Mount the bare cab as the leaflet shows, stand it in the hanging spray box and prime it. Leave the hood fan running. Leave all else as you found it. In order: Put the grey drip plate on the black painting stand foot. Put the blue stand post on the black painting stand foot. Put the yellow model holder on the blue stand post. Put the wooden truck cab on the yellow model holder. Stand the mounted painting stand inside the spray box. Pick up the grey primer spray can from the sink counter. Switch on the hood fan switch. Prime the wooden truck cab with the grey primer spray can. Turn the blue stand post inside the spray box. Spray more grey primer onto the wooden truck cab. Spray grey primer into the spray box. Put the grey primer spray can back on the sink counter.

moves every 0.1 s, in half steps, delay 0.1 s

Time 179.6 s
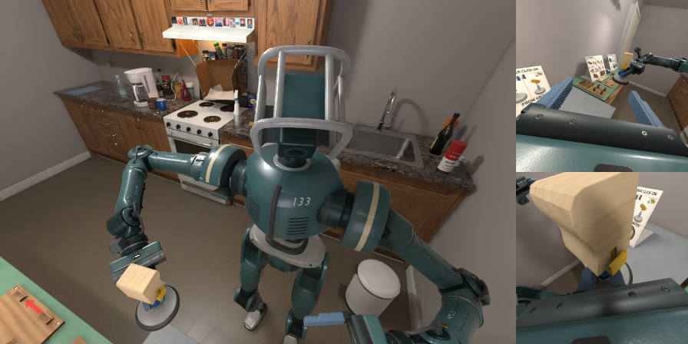C536 R441635304552546428419500441021e394609418 L522618276400503496496500600101e633645319

B492495459
B491495453
B489494446
B488494440
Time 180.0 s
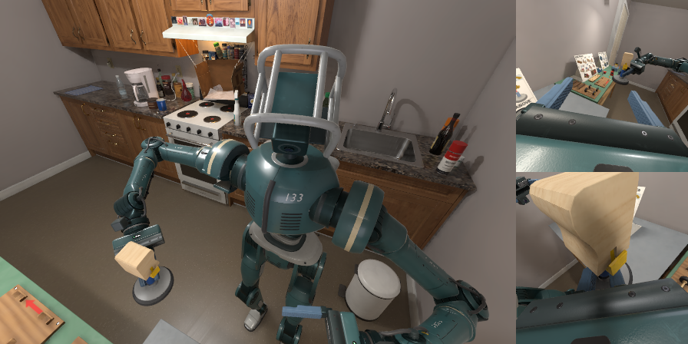C536 R432635319543546422413500451021e399609437 L509618281400503508508500600101e624645310

B487493433
B486493429
B485492425
B485492422
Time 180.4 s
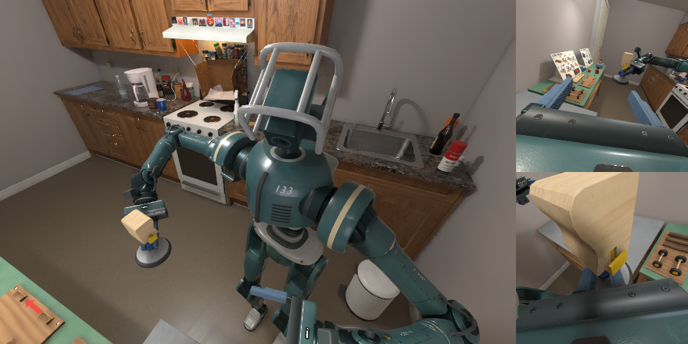C536 R422635344527545415405500469021e412609466 L490618292404503527527500596101e609645298

B484492419
B484492417
B483491415
B483491415
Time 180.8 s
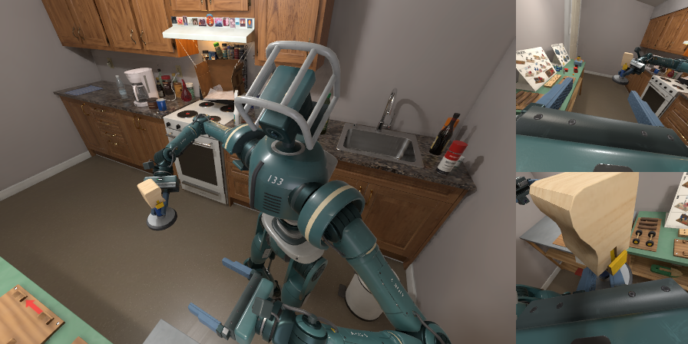C536 R416635377507545411400500493021e436609498 L470618310413503549549500587101e587645288

B483491415
B484492417
B484492418
B485492422
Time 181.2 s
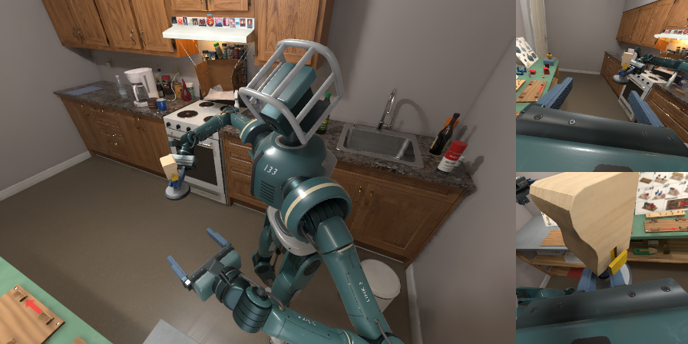C536 R419635413484545412402500518021e468609525 L454618335428503569569500572101e562645284

B485492426
B486493430
B487493435
B489494440
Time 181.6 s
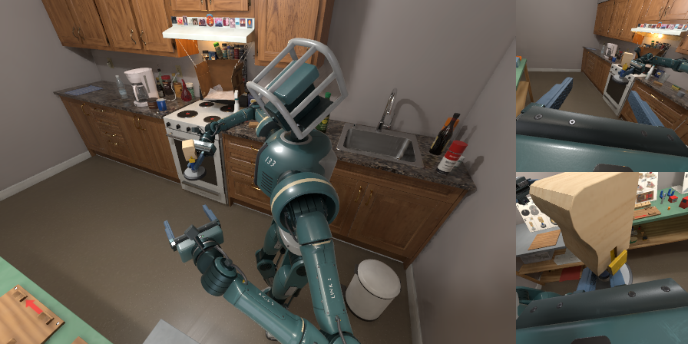C536 R429635443465545418408500539021e502609541 L446618359445503584584500555101e540645285

B490494447
B491495454
B492496461
B494497467
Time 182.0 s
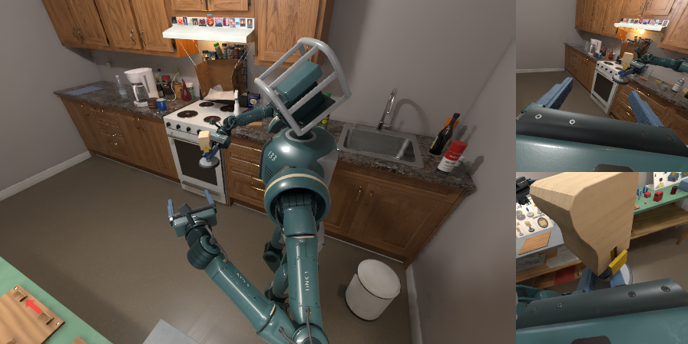C536 R440635463452545425415500553021e527609548 L443618377459503591591500541101e524645289

B496497475
B497498484
B498499493
B500499495
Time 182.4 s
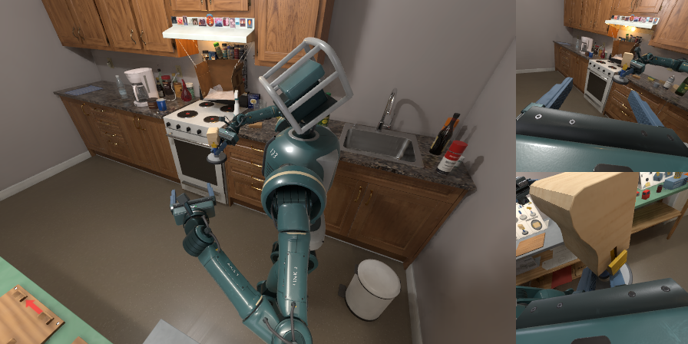C536 R446635471447545429420500560021e540609549 L443618386467503594594500533101e517645292

B501497488
B502495477
B502492465
B503490455
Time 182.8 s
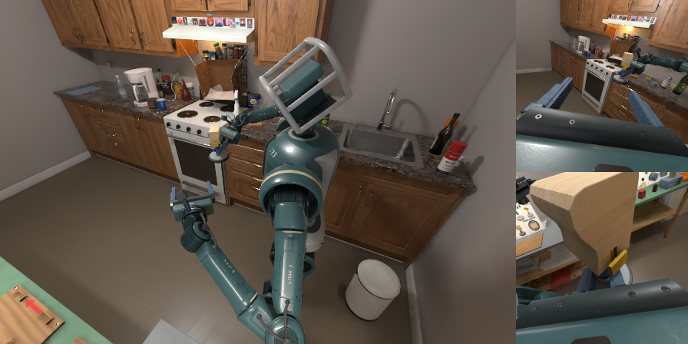C536 R448635476444546431422500563021e545609551 L442618390470503595595500530101e513645294

B503488446
B504486438
B504485431
B504484426
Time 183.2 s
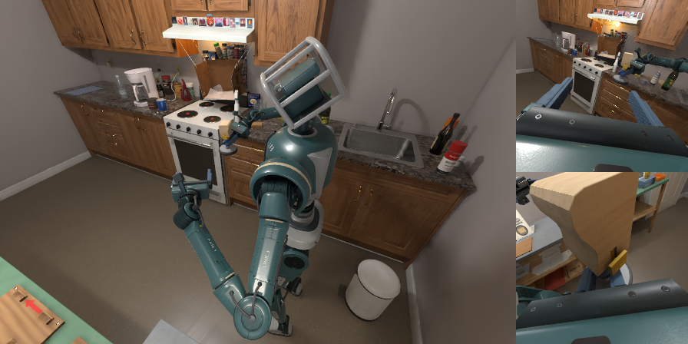C536 R458635495434546440433500574021e566609554 L439618411485503599599500515101e494645306

B504483422
B505482420
B505482420
B505482420
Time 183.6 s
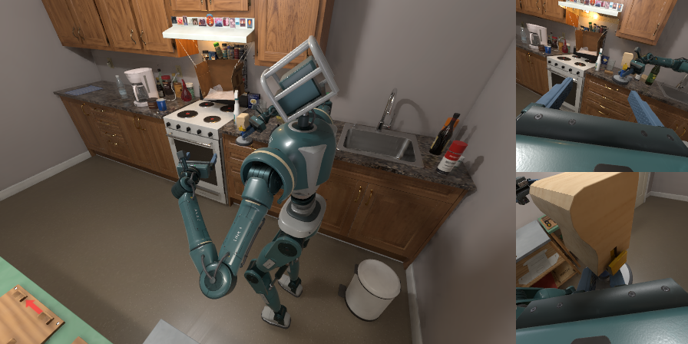C536 R479635520422545457451500587021e597609553 L441618443508503600600500492101e471645327

B504482423
B504483427
B504485433
B504487440
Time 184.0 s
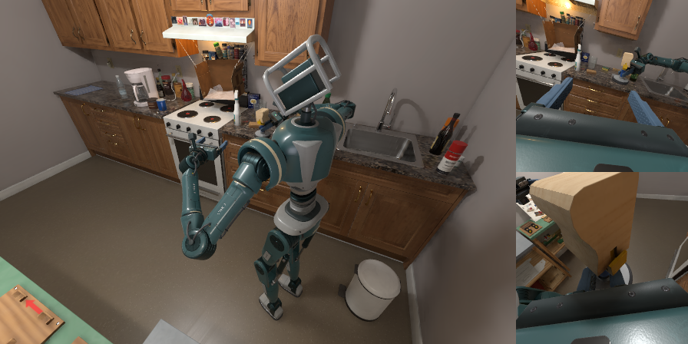C536 R505635540414545475472500596021e627609545 L450618474530503595595500470101e453645354

B503489450
B502491459
B502493469
B501496480
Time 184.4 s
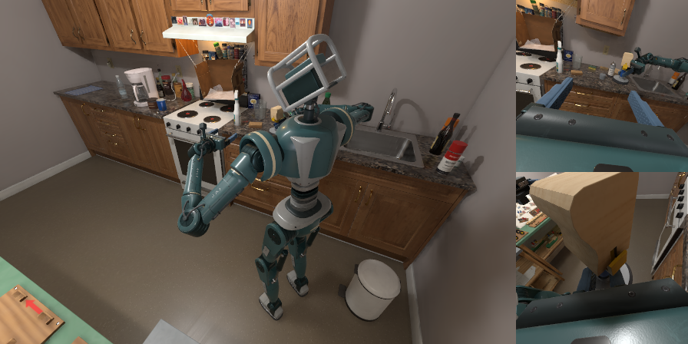C536 R524635550412545489488500599021e646609536 L460618493545503589589500455101e444645374

hold
B500500498
B501500499
B501499497
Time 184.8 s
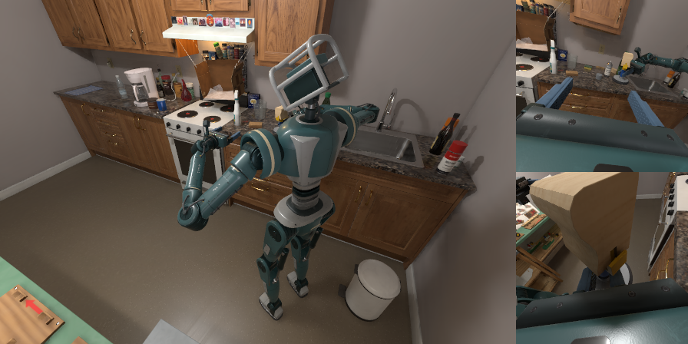C536 R529635551411546492491500600021e650609533 L463618496548503588588500452101e443645379

B500499496
B500499496
B500499495
B501498493
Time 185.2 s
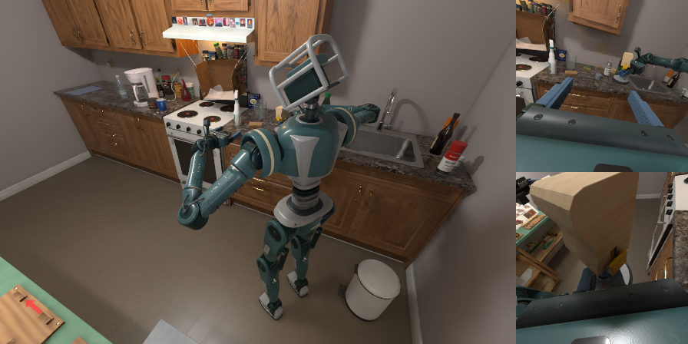C536 R530635552411545493492500600021e651609533 L464618498549503587587500451101e442645380

B501498492
B501498491
B500498491
B500498490
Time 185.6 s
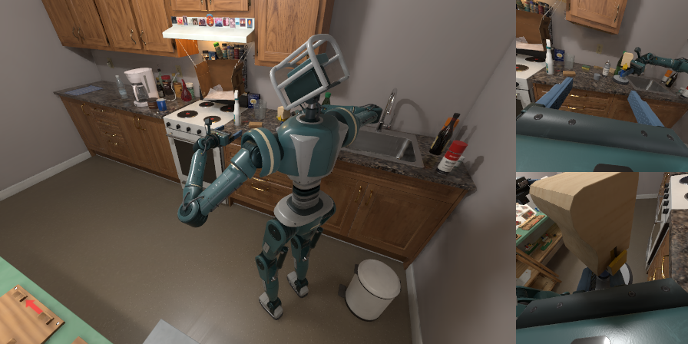C536 R533635553411545495494500600021e653609531 L465618500551503586586500449101e441645383

B501498489
B501497487
B501497487
B501497487
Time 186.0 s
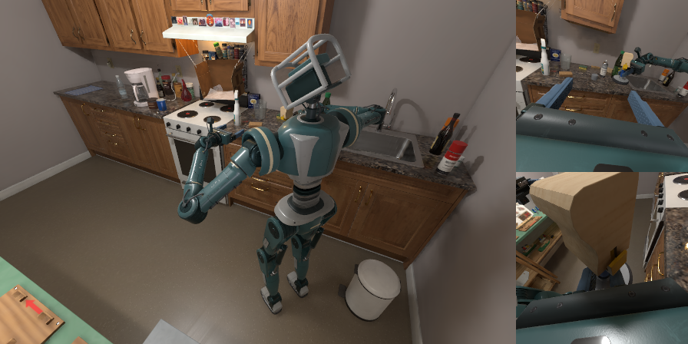C536 R538635554411546498498500600021e657609528 L468618504554503584584500446101e440645388

B501497486
B501496485
B501496484
B501497484
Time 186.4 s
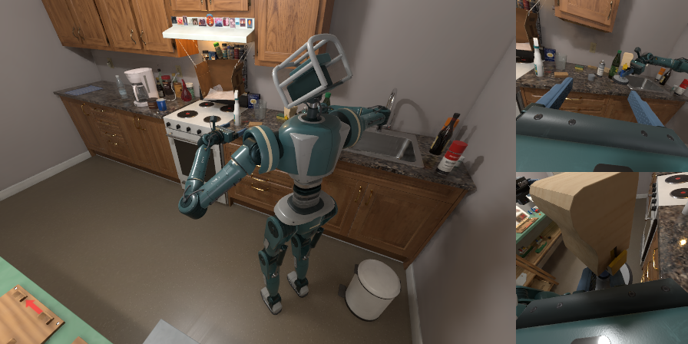C536 R543635556411546502502500600021e662609525 L472618508557503582582500443101e439645394

B501497483
B501496483
B502496483
B502496482
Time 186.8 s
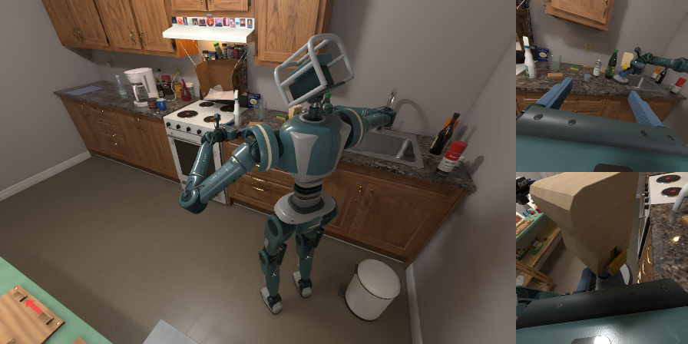C536 R550635557411546506507500600021e667609521 L476618513561503579579500439101e438645401

B501496482
B501496482
B501496482
B501496482
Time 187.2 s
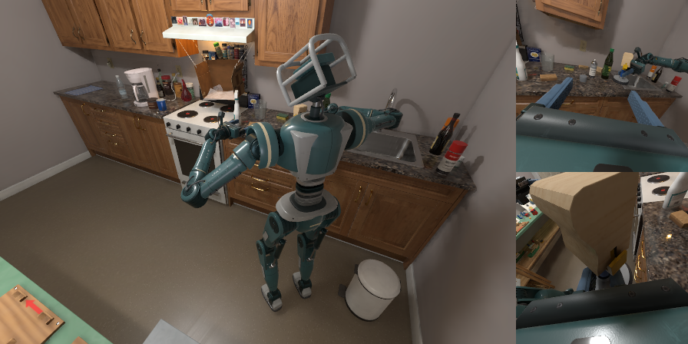C536 R558635559412546511512500599021e672609516 L482618519565503576576500435101e437645408

B501496482
B501496482
B502496481
B502496481
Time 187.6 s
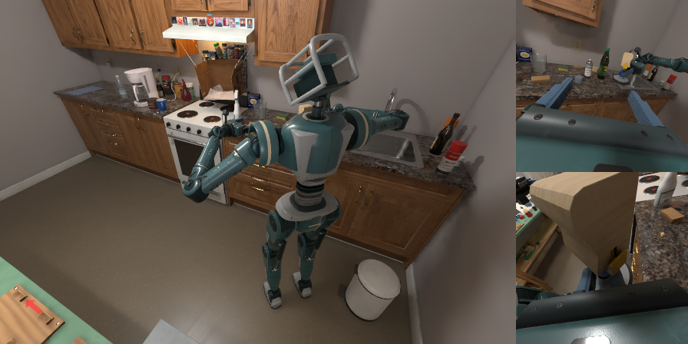C536 R565635559412545516517500598021e677609510 L487618524569503572572500431101e437645416

B501496482
B501496483
B501496483
B501496483
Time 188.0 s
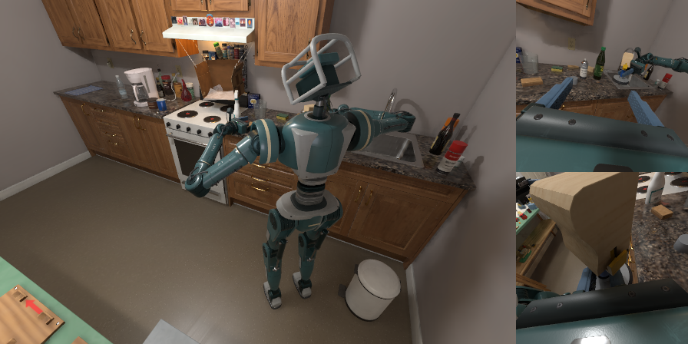C536 R573635560413545520523500597021e682609505 L493618529573503568568500427101e437645423

B501497484
B501497484
B501497485
B501496485
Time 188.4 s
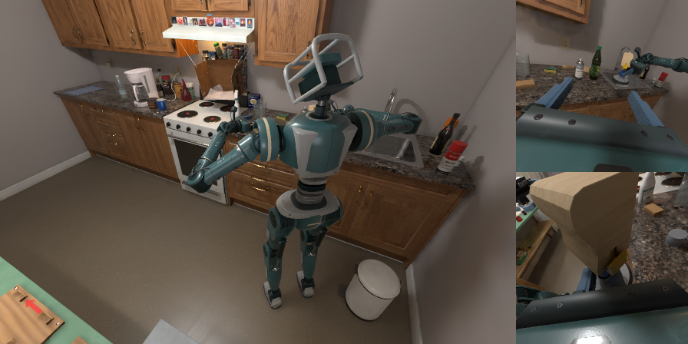C536 R580635560414545525528500596021e686609500 L498618533576503565565500424101e437645430

B501497486
B501497487
B501497488
B501497489
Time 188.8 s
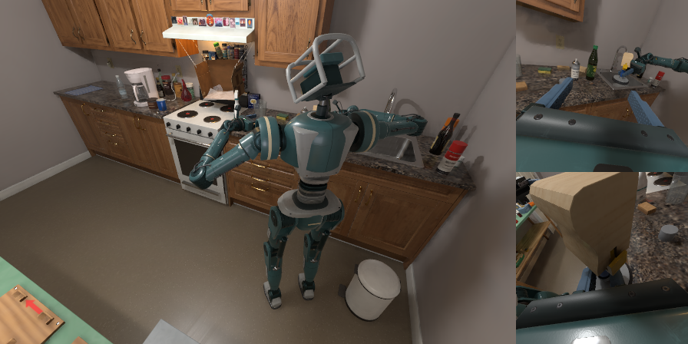C536 R586635560416545528532500595021e689609495 L503618536579503561561500421101e438645436

B501498489
B501498490
B500498491
B500498493
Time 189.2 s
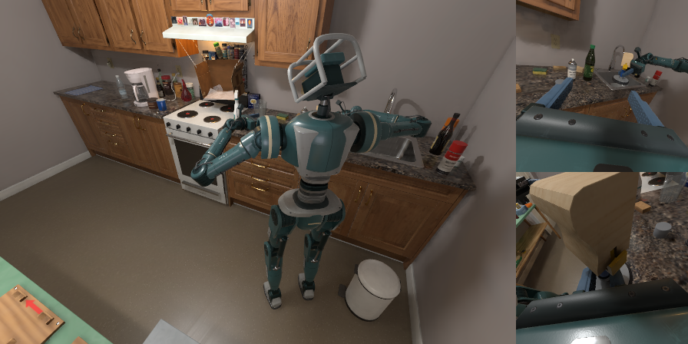C536 R590635559416545531535500594021e692609491 L507618538581503559559500419101e439645441

B500499493
B501499494
B501499495
B501499497
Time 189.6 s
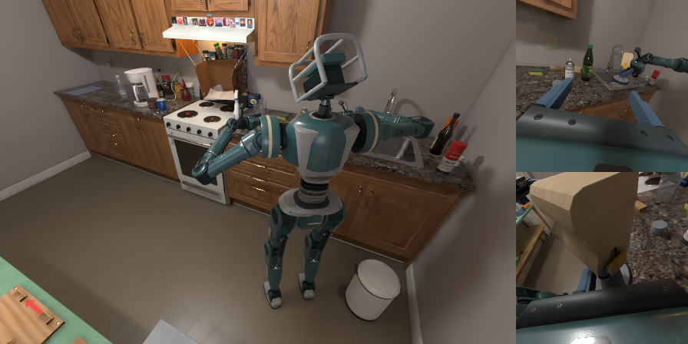C536 R593635559417546533537500593021e694609489 L510618540582503557557500418101e439645444

B500499497
hold
hold
hold
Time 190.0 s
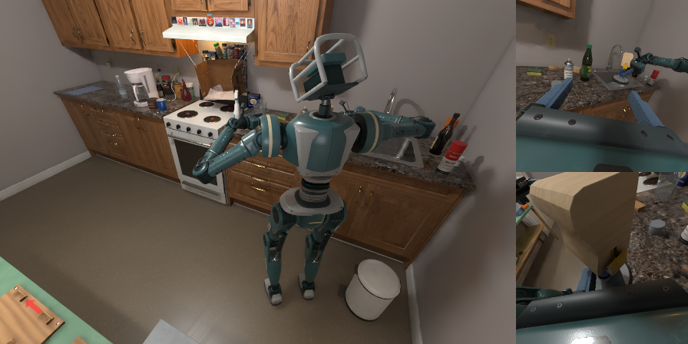C536 R595635559417546533537500593021e694609488 L511618540583503556556500417101e439645445

hold
B500500499
B501500495
B503500489
B504501481
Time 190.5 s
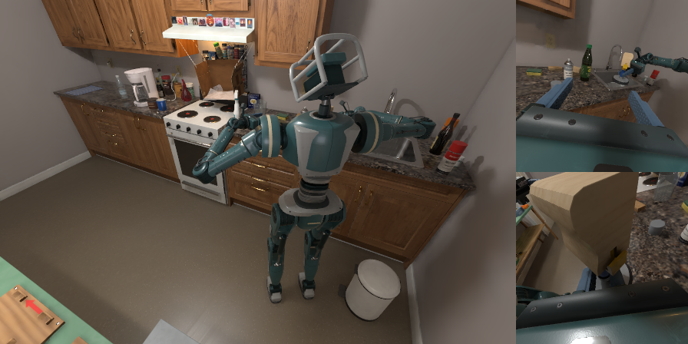C536 R595635559418546534538500593021e694609487 L511618540583503556556500417101e439645445

B506501472
B508501465
B509500458
B510500451
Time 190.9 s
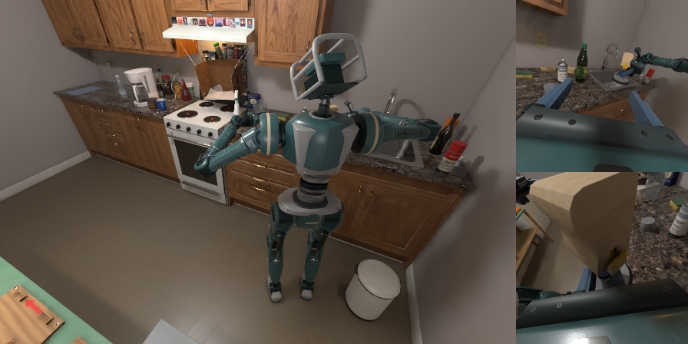C536 R603635558420546540545500589021e696609480 L518618547587503549549500413101e439645457

B512500445
B514501439
B515501434
B515500429
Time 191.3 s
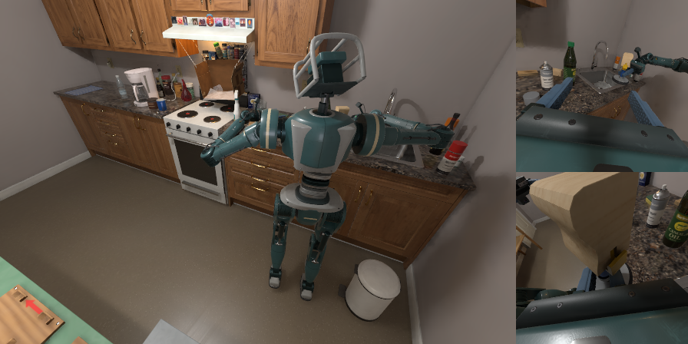C536 R619635556428545552559500581021e699609463 L533618558594503535535500406101e441645482

B516500426
B517500421
B518500418
B519500416
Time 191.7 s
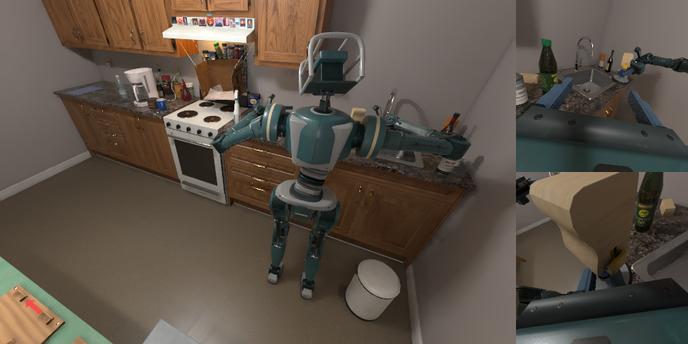C536 R641635548441545567575500566021e698609440 L557618568599503514514500401101e451645515

B519500415
B518500415
B518500414
B518501417
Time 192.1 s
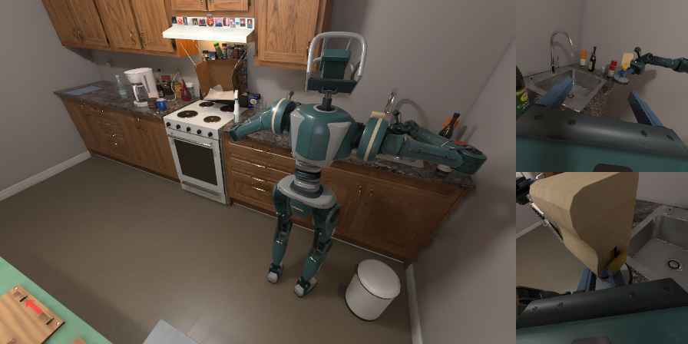C536 R663635533460546579589500545021e691609414 L587618574599503488488500401101e471645549

B518501418
B517500420
B517500423
B516500427
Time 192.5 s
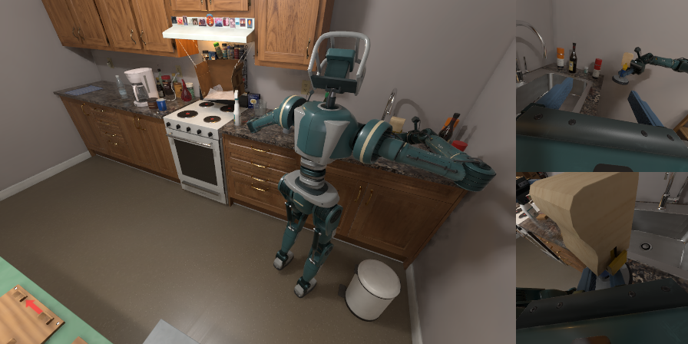C536 R681635512483546587598500520021e675609387 L619618572592503462462500408101e504645581

B515501433
B514501436
B512500443
B511500449
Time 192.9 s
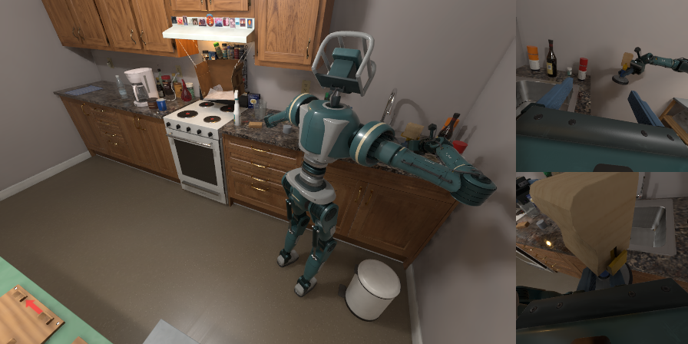C536 R690635496498545589600500502021e664609376 L640618566584503446446500416101e524645594

B510500456
B508501463
B506501470
B505500477
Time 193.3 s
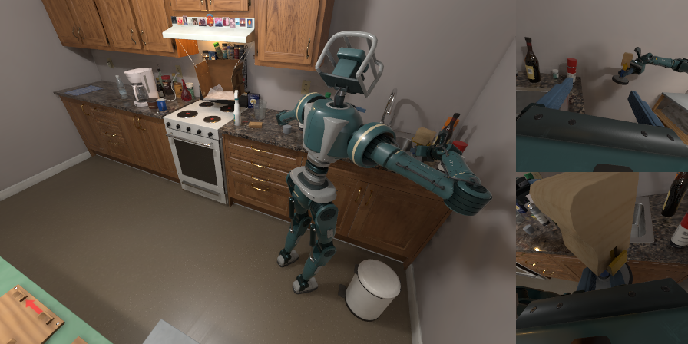C536 R695635482510545588599500489021e652609368 L654618558576503435435500424101e543645602

B504500485
B502500494
hold
hold
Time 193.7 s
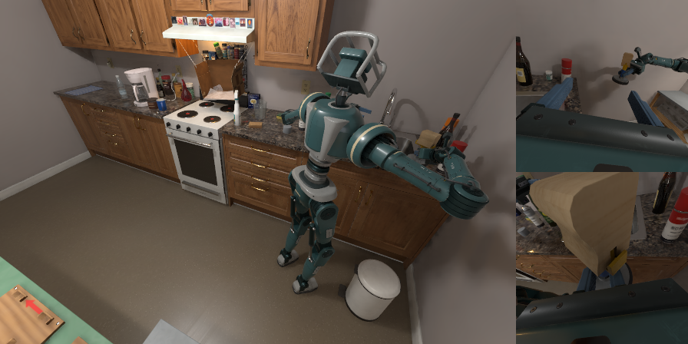C536 R696635478514545588599500484021e648609365 L659618555573503432432500427101e550645604

hold
hold
hold
hold
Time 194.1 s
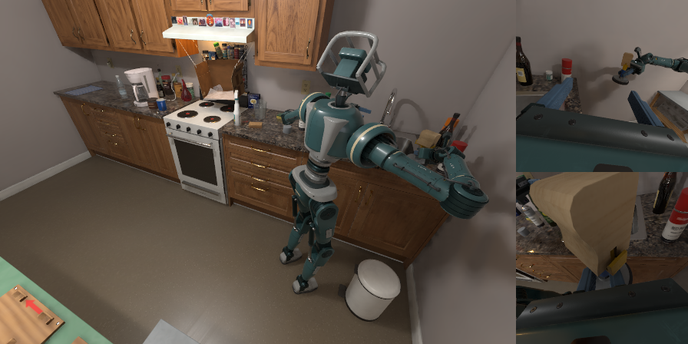C536 R696635478514546588599500484021e648609365 L659618555573503432432500427101e550645604

L491504523503494502500
L481510547506486506500
L468518572507476507500
L457522589509470508500
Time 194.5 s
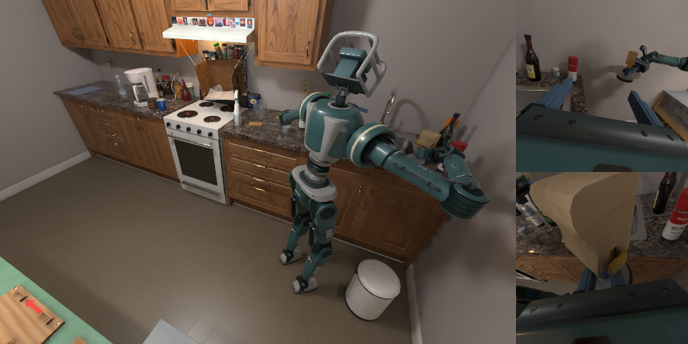C536 R696635478514545588599500484021e648609365 L655620564579508439439501421101e542646600

L451528596508466510500
L447532594506464509500
L443536589505462508500
L442536584504462505500
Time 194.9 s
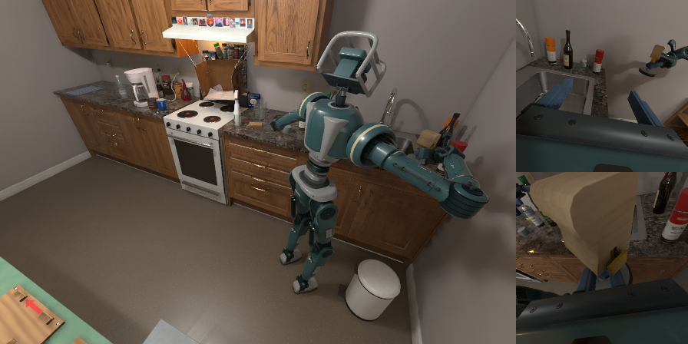C536 R696635478514545588599500484021e648609365 L645625582590515459458502409101e532650589

L439538580502460504500
L438540575502460504500e454510414
L439540568502462504500e462506416
L442538565502462501500e473508418
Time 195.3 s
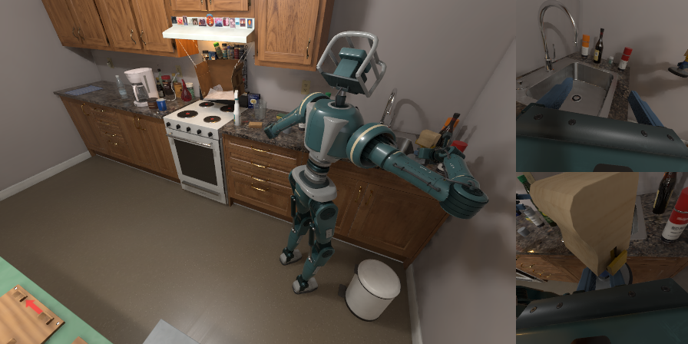C536 R696635478514546588599500484021e648609365 L632634598597518486485502401101e521653570

L441538562500460500500
L441536558500460500500
L443534554500462500500
L444534553500462500500
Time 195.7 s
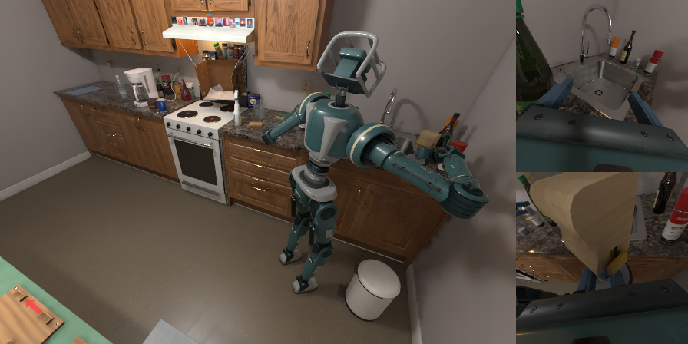C536 R696635478514546588599500484021e648609365 L619641611597518514514503401101e517655553

L444532553500460500500
L446528549500462500500
L447528548499462502500
L451526545499462502500
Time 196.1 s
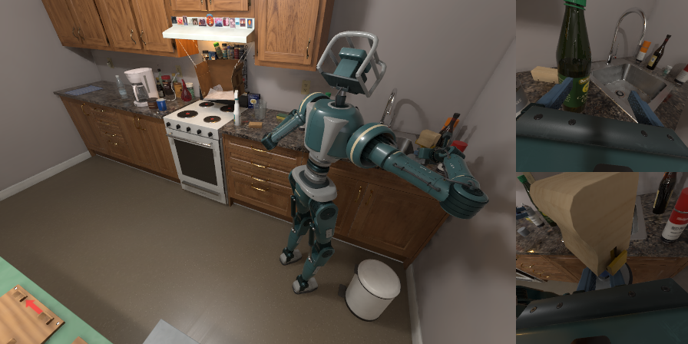C536 R696635478514546588599500484021e648609365 L607648622589518541541503409101e517656540

L454522545497462501500
L454520545497460501500
L455518543497460501500
L458516542496462502500
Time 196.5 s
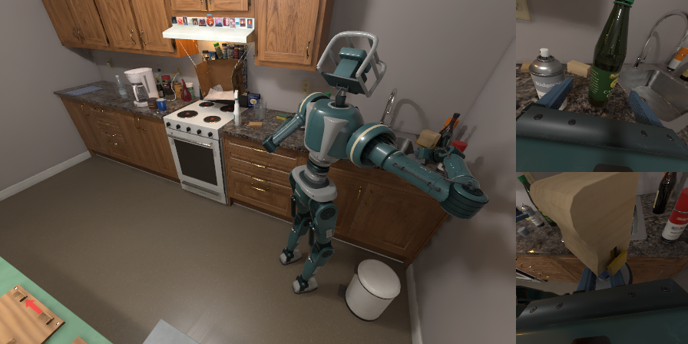C536 R696635478514546588599500484021e648609365 L597653631574520564565502424101e518657533

L460514543496462502500
L461510542496460502500
L463508541493460503500
L467506539493462503500
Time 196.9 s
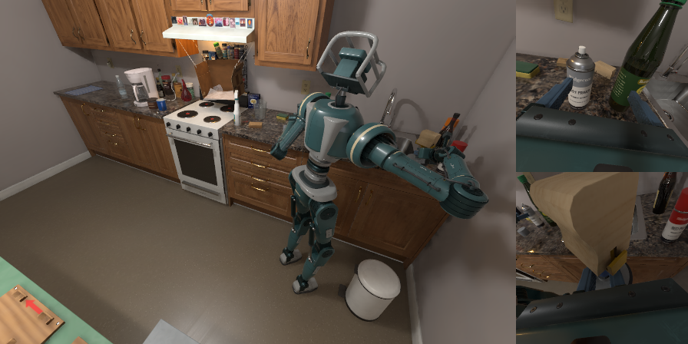C536 R696635478514546588599500484021e648609365 L589656640553523581584501445101e531668530

L473504533495468501500
L481502524495478501500
L488502512497488501500
hold
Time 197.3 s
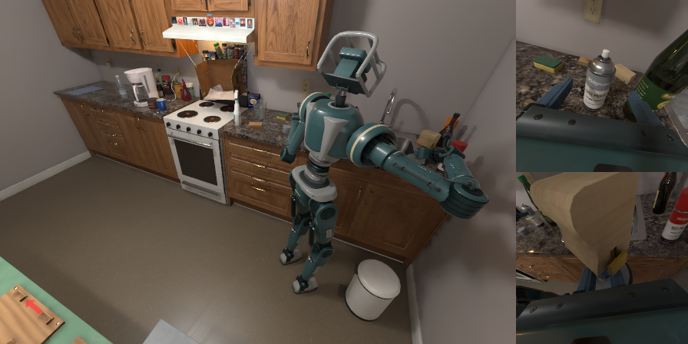C536 R696635478514546588599500484021e648609365 L584657646536528589593499463101e546677532

hold
hold
hold
L506508513
L510518525
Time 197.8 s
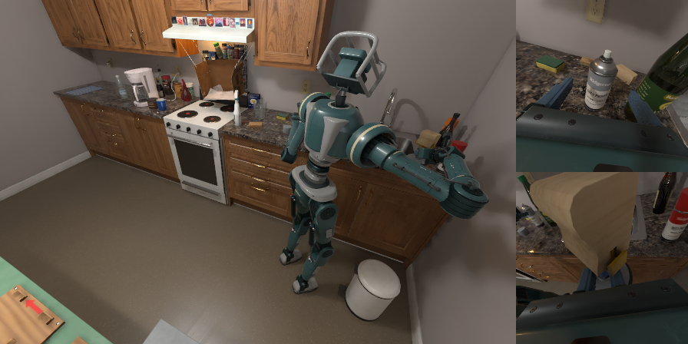C536 R696635478514546588599500484021e648609365 L584657646535527590593500464101e547677533

L516532543499500502500
L518538551499500502496
L521534555
L519526549500500500492
